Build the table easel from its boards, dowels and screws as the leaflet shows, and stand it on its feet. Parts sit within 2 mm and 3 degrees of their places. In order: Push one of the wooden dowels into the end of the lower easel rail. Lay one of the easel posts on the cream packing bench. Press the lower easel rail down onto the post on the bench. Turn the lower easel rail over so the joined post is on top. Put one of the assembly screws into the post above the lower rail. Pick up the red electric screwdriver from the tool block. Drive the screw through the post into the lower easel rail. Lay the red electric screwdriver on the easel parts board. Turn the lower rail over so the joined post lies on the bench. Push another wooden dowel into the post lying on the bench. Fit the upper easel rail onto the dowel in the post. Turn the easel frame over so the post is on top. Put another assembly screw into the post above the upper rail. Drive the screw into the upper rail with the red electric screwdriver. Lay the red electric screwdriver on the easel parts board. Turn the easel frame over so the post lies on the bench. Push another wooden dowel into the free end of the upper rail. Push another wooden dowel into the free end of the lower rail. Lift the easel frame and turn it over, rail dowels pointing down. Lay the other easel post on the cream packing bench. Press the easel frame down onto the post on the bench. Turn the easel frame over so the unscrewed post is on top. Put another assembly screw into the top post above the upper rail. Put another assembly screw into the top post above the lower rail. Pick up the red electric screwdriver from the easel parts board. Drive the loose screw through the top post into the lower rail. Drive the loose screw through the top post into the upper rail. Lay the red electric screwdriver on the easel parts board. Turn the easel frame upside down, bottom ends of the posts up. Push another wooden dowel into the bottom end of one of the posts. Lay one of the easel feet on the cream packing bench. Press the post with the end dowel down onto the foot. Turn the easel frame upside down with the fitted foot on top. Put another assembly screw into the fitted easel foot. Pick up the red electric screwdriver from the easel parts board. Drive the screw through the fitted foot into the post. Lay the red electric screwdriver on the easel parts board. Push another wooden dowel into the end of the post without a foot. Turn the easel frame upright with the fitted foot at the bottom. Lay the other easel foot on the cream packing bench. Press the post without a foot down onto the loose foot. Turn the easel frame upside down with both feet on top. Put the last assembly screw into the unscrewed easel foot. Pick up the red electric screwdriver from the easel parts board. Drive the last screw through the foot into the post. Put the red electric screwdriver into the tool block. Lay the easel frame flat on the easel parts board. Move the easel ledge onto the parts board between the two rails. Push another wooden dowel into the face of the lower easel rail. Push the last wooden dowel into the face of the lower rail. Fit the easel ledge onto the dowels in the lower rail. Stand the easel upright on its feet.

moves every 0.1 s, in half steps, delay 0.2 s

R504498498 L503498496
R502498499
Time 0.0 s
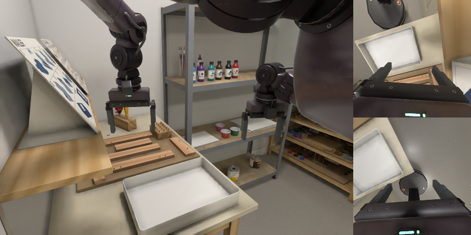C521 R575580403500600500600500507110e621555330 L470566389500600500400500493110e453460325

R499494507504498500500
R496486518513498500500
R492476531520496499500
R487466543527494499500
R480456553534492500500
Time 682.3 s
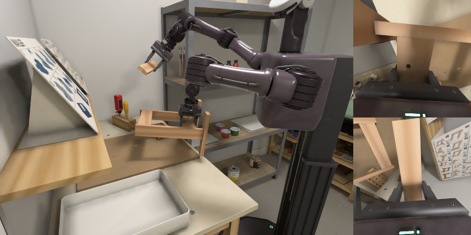C521 R468533521434575509426433511049e577498550 L518612489492600499402491485059e525523420

L505538506503474496500e505518513
L505546502502486499500e502534512
R503496496e495502498 L502550499e503536514
Re495496496 L501552497e506532515
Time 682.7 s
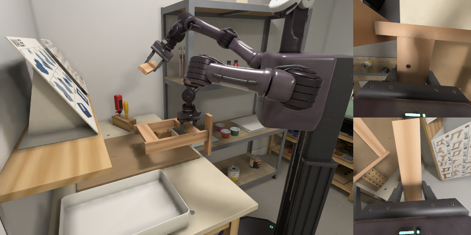C521 R468534521434575509426433511049e577498549 L519622492501600500409501459059e526528422

L501548497e505530513
L498538496
L498526496
L498514496
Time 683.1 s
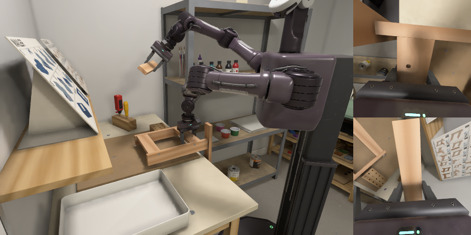C521 R468534521434575509426433511049e577497549 L519635492501600500409501458059e527535424

L503504496
L503498496501500502500
L503498496
hold
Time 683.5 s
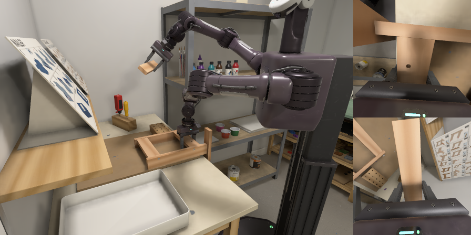C521 R468533521434574509426433511049e577497549 L519638492499600500409499458059e527537425

hold
hold
hold
R502496495
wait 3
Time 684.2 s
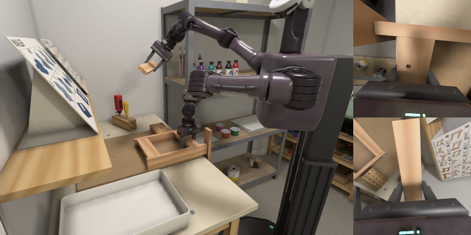C521 R468533521434575509426433511049e577497549 L519638492499600500409499458059e527537425

L503504496499500498526
hold
hold
hold
hold
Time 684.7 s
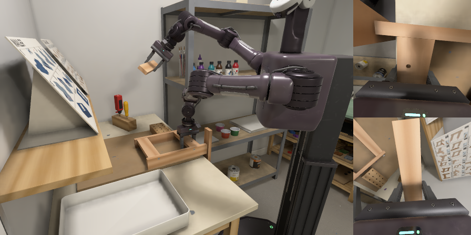C521 R469533521434574509426433511049e577497549 L519638492499600500409499458059e527537425

hold
hold
R504490495
R504484495e500486491
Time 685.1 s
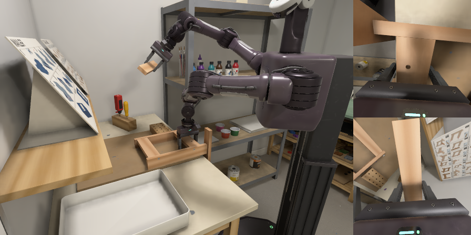C521 R468533521434575509426433511049e577497549 L519639492500600500409500458085e527537425

R504480491e499480485 L501492497
R507482487503498496500e497480481 L501482497
R512504480503494492500e492484481 L501464497
R515530472504490486500e491488482 L503450496
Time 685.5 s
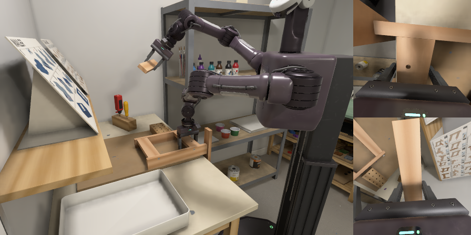C521 R469531520434575509426434510049e578494547 L519638492500600500409500458085e527536425

R519562463506488481500e482498482 L503438494
R522582457505486479500e474510484 L501432488500504500481
R525592453504486478500 L499436471500514500500
R526594455506484477500 L497442452502524499500e486454456
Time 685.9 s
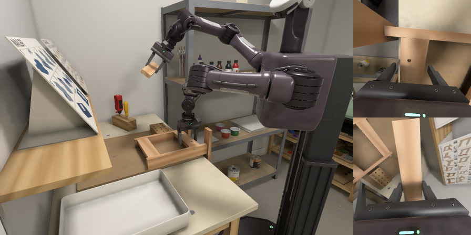C521 R472540514443582507418443502049e575493544 L519627491500600500409500458085e526529422

R525594453506484477500 L495450426500536500500e485436433
R527592452504484478500 L494458406500546500500e487442419
R527592452504484478500 L494462397499552498500e489452406
R526592455504484478500 L494462395499554498500e495458405
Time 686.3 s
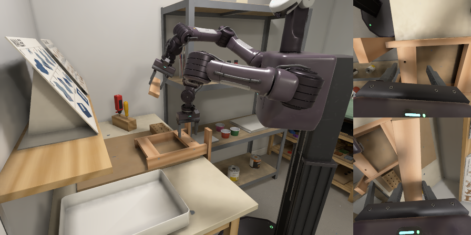C521 R477562504458590505410458490049e568498540 L518615479499600500402500480066e522516407

R524592456502484478500 L493462395500554500500e503460403
R526592455500484479500 L493464395500554500500e512464403
R526590455500482479500 L493462395500554500500e520468404
R527590457500482479500 L493462395498554501500e527470405
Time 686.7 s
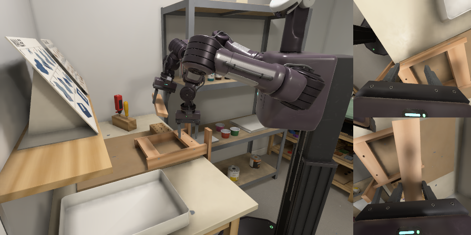C521 R482583495473596503406475477049e560505534 L516607456500600501402500520066e524507384

R527590457500484478500 L494462397498554501500e533474408
R525590457500484479500 L494464397499552498500e539480412
R522584464500486482500 L494466406499548498500
R519576472500488487500 L496470419498542501500
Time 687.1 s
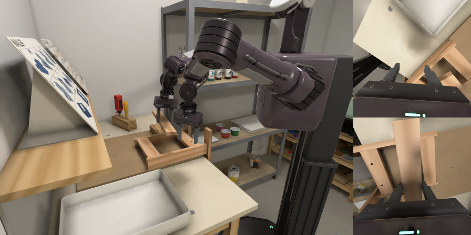C521 R488604485490599501407491465049e552514525 L514599433500600501419499558066e532501362

R512560485500492491500 L497478443498532501500
R508544494500496496500 L498486467498520501500
R504528500 L502492486
R505516502 L504496498500502500500
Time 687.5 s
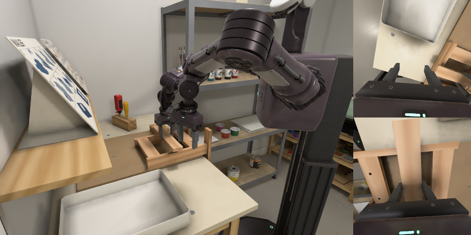C521 R491620479499600501410500457049e548522519 L513593417500600501438499579066e539500350

R504504503
hold
hold
R503498501
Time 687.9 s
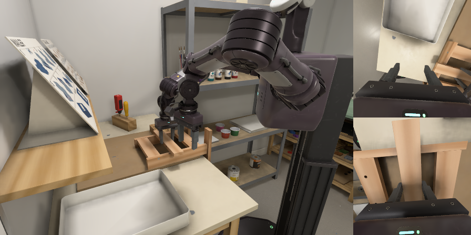C521 R491623479500600501410500457049e548524519 L513593416500600501440499580066e540501350

hold
L502498504
L503498505
hold
hold
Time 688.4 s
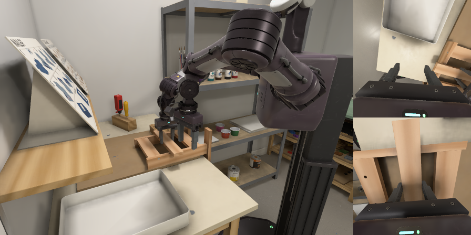C521 R491623479500600501410500457049e548524519 L513593416500600501440499580066e539501350

hold
R504498503
R504500503
R505504504501500502500
R505506504
R505504504
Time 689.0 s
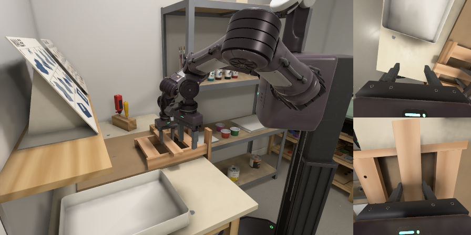C521 R491624480499600501410500457049e548524519 L513593416500600501440499580066e539501350

R504502503503500501517
hold
hold
hold
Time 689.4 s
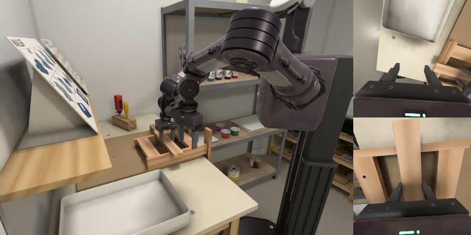C521 R491625480499600502410500457049e548524519 L513593416500600501440499580066e539501350

hold
hold
hold
hold
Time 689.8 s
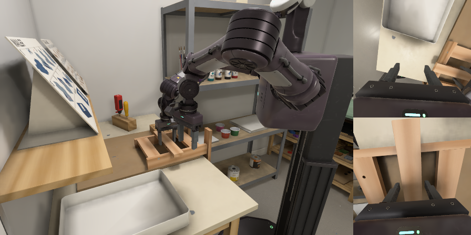C521 R491625480499600502410500457066e548525519 L513593416500600501440499580066e539501350

hold
R504500503
R503500505
R504500507
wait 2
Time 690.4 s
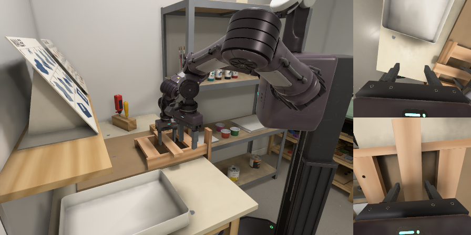C521 R491625481499600502410500457066e548525519 L513593416500600501440499580066e539501350

R503490501
R503482501
R504470503498502501500
R502460508498504501460
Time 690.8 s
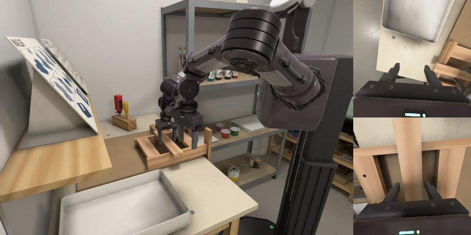C521 R491623481499600502410500457066e548524520 L513593416500600501440499580066e539501350

R499456523500514500460
R495464539499526498460
R491476557497538499500
R489488574498548501460e509502527
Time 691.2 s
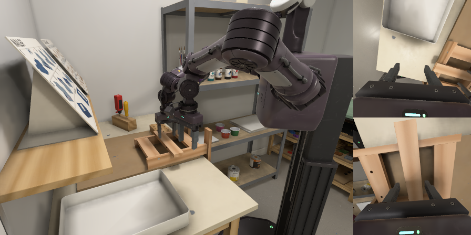C521 R490615485499600502405499467061e550520523 L513593416500600501440499580066e539501350

R489496583500554500500e508508523
R487498583500556500500e507514521
R487498583498556501500e507516521
R488498585498556501500
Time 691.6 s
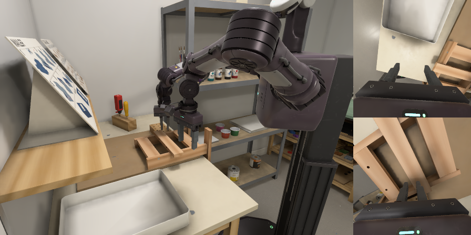C521 R487614502499600501400499507021e552521530 L513593417500600501440499580066e539501350

R487498583500558500500
R488498581500556500500
R491498573500550500500
R491498561500542500500
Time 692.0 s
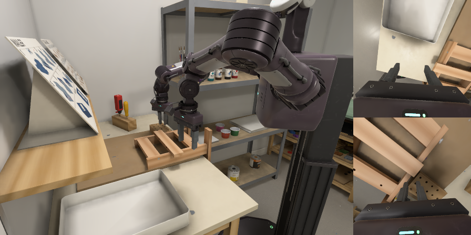C521 R483614521500600500413500548021e554524534 L513593417500600501440499580066e539501350

R495498543500528500500
R500498525500516500500
R501498511500508500500
hold
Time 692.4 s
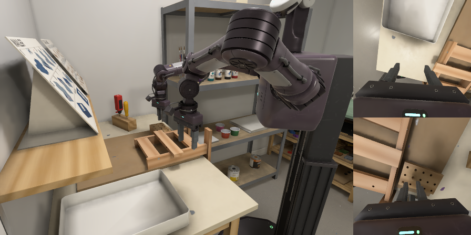C521 R481613531500600500426500568021e554526534 L513593417500600501440499580066e539501350

hold
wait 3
R506500499
hold
hold
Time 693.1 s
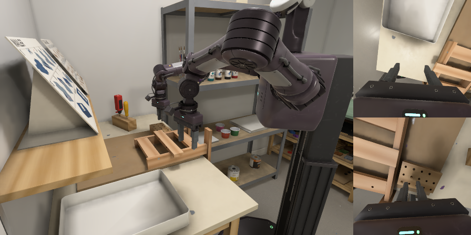C521 R481613531500600500427500568021e553527534 L513593417500600501440499580066e539501350

R504498498
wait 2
R504504500
R504510500
R504522498
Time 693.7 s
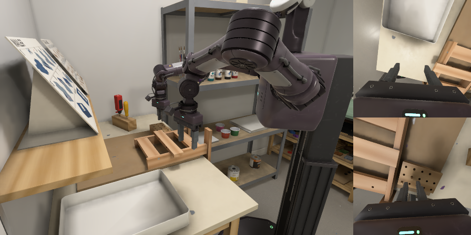C521 R481614531500600500427500568021e553527534 L513593417500600501440499580066e539501350

R503530496
R503536496
R504538498
R504534498
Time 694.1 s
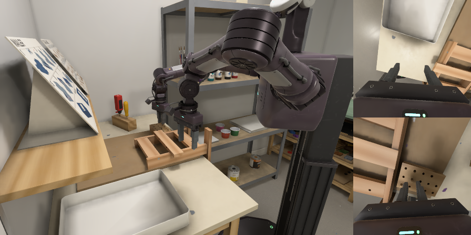C521 R481620530500600500427500568021e552531533 L513593417500600501440499580066e539501350

R504526498
R504514500
R504508500
hold
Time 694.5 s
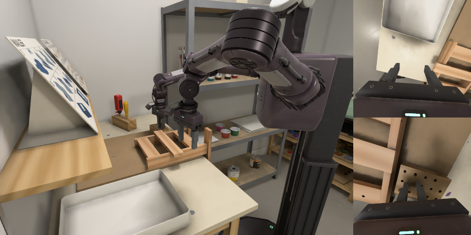C521 R480626530500600500427500568021e552534532 L513593417500600501440499580066e539501350

hold
R504498500501500502479
hold
hold
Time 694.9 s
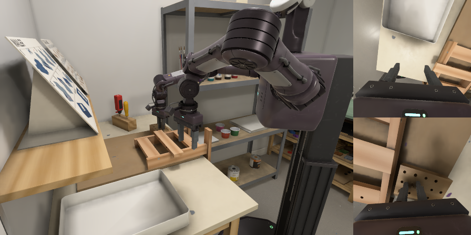C521 R480627530500600500427500568021e552534532 L513593416500600501440499580066e539501350

hold
hold
hold
hold
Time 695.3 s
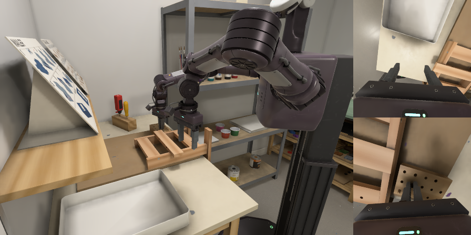C521 R480627530500600500427499568006e552534533 L513593417500600501440499580066e539501350

hold
R504492500
R504482500
R506468499
R509458495
R518454486e507470510
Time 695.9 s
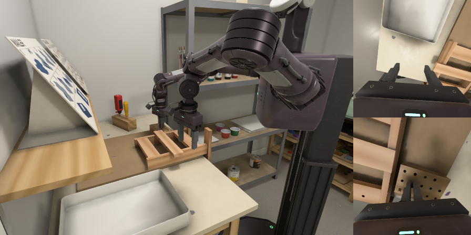C521 R481624530500600500427499568006e553532534 L513593417500600501440500580066e539501350

R531458473e516464521
R547468455e521466527
R561478439e525472530
R569486430e523480526
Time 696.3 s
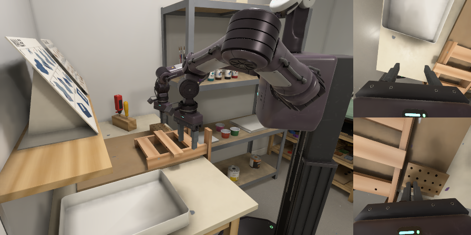C521 R486615524499600501427499568006e557524540 L513593417500600501440500580066e539501350

R571488429e517476516
R573490428e511478508
R574492425e508488507
R572490426e504486500
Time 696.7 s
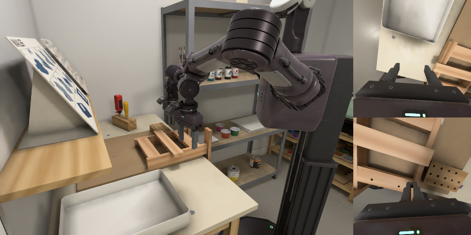C521 R502612509499600501427499568006e562519545 L513593417500600501440499580066e539501350

R571490429e501478493
R565496434499500498500e498484492
R558502443
R543508457
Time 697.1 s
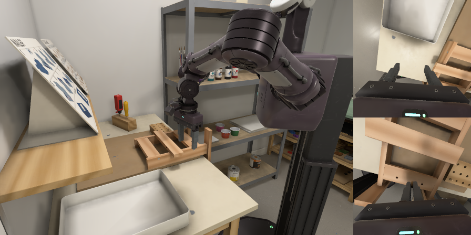C521 R517611493499600501427499568006e563515545 L513593416500600501440499580066e539501350

R528514472
R514514488
R505510497
R504506500
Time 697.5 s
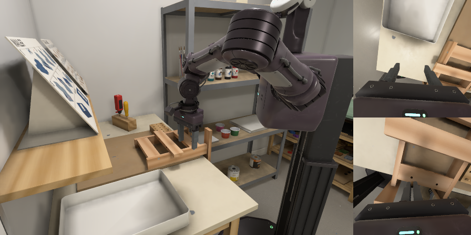C521 R523613486500600501427500568006e561517543 L513593416500600501440499580066e539501350

hold
hold
hold
hold
hold
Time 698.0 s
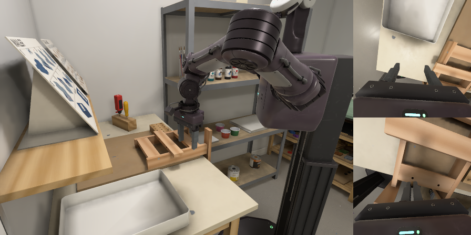C521 R524614486500600500427500568006e561517543 L513593416500600501440499580066e539501350

R499498503
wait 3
R502504499
R502510499
R500518500501500497500
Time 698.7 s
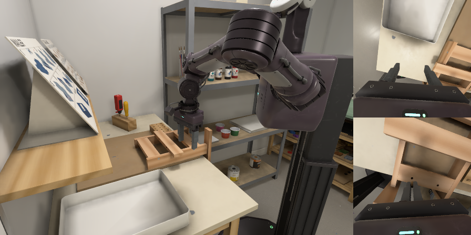C521 R523614487500600500427500568006e561517543 L513593416500600501440499580066e539501350

R499524498
R499528498502500499500
R502526499502500499500
R503520501
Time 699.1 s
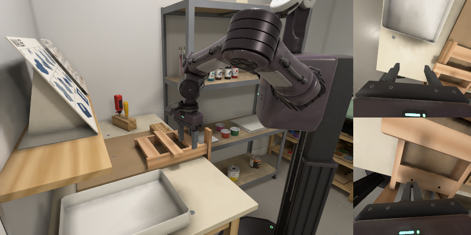C521 R523619486502600501427501568006e559520541 L513593416500600501440499580066e539501350

R503516501
R500514500
R500514500
hold
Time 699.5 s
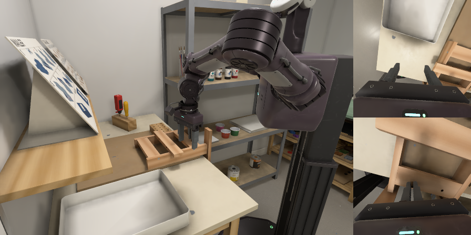C521 R523623486502600502427500568006e558522541 L514593417500600501440499580066e539501350

hold
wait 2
R500508500500500500514
R499506498
R499504498
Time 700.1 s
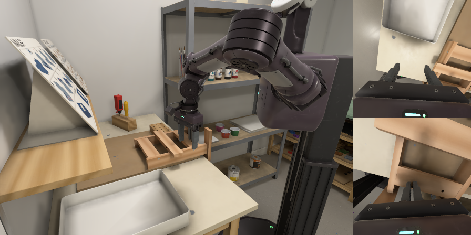C521 R523623486502600502427500568006e558522541 L513593417500600501440499580066e539501350

hold
R503500501
R504494500
R503490501
